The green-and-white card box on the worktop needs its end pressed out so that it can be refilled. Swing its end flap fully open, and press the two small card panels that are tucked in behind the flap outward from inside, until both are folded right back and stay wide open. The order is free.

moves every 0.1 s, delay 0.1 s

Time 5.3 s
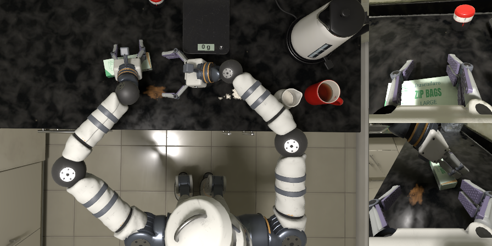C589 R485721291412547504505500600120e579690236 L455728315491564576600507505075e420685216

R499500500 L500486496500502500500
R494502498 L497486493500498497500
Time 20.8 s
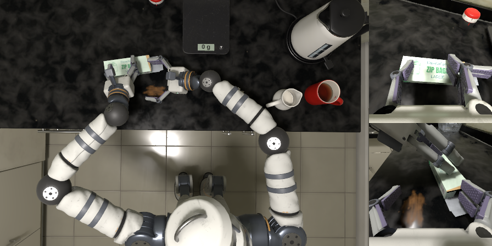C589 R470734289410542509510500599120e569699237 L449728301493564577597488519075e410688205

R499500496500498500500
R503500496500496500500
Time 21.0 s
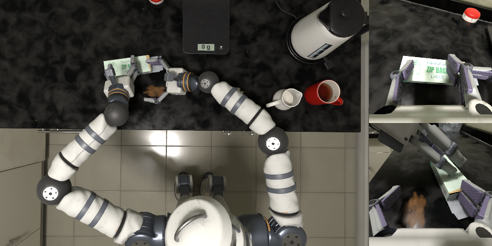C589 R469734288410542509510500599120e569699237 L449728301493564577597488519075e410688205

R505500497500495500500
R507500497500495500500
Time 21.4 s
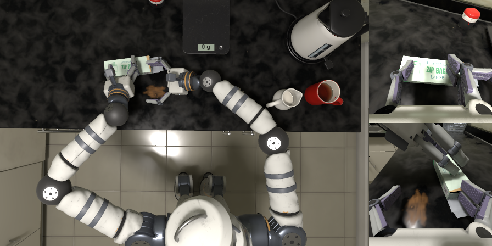C589 R471734287409542504504500600120e570700237 L449728301493564576597488519075e410688204

R510501495500498500500
R510500492
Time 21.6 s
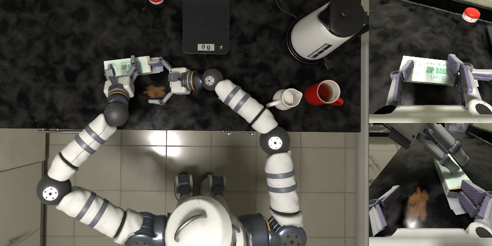C589 R473734287409542502502500600120e573700237 L449728301493564576597488519075e410688204

R507500488
R504500486
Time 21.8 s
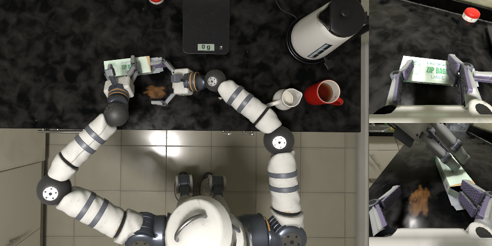C589 R475734285409542502502500600120e576699237 L449728301493564576597488519075e410688204

R501501486500499500500
R498501487499497500500
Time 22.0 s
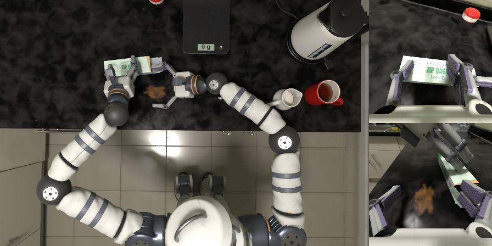C589 R476734282409542502502500600120e579697237 L449728301493564576597488519075e410688204

R494500491
R491500495500497500500
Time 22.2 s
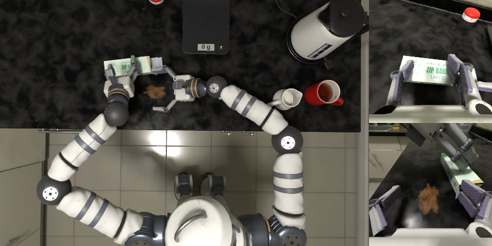C589 R475734279409542500500500600120e579697237 L449728301493564576597488519075e410688204

R497501504500500500500
R504501513500503500500e499505501
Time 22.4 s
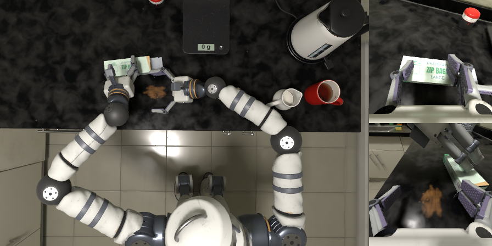C589 R473734279409542499499500600120e577698237 L449728301493564576597488519075e410688205

R504501520500504502500e497510501
R496500521500503503500e489514499
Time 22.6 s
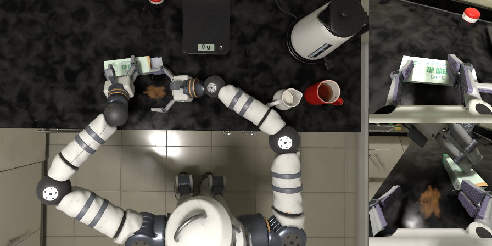C589 R475734281409542501501500600120e577699238 L449728301493564576597488519075e410688204

R489501516500502504500
R485500509500501503500
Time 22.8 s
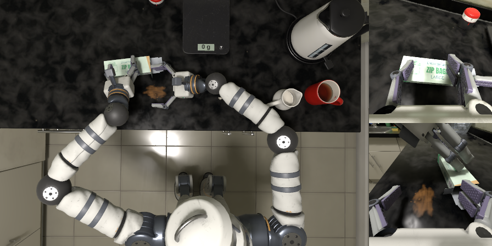C589 R474734285408540502502500600120e573702237 L449728301493564576597488519075e410688204

R488501506
R492500506
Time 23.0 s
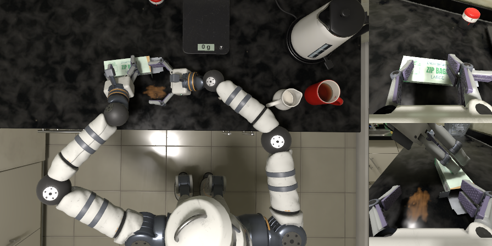C589 R471734287407538502503500600120e570704237 L449728301493564576597488519075e410688205

R497500507
R499500506
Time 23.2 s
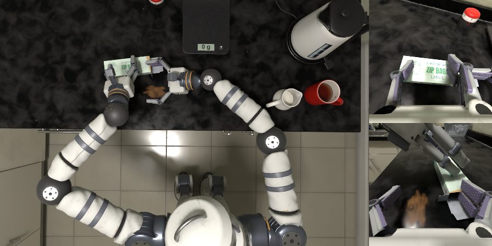C589 R470734288407538502503500600120e568704237 L449728301493564576597488519075e410688205

R502500506
R504500505
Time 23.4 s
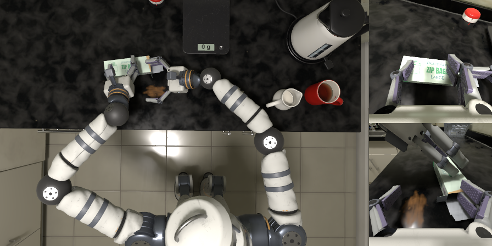C589 R470734289407538503503500600119e567704237 L449728301493564577597488520075e410688205

R506500506500502500500
R505500507500505499500
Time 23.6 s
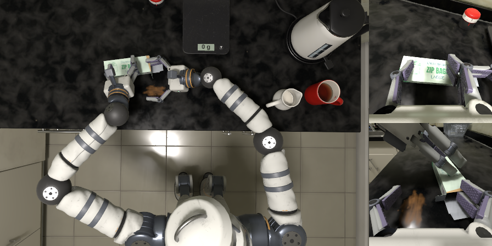C589 R471734290407538503503500600119e568704237 L449728301493564577597488520075e410688205

R503500510500507497500
R500500511500509497500
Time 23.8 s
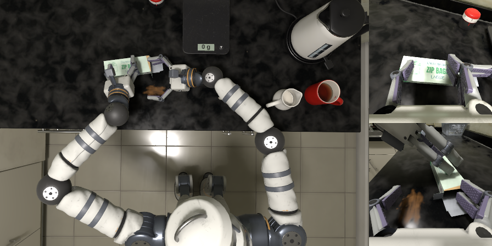C589 R472734291408538506507500600119e569703237 L449728301493564577597488520075e410688205

R497500513500510497500
R495501515500511498500
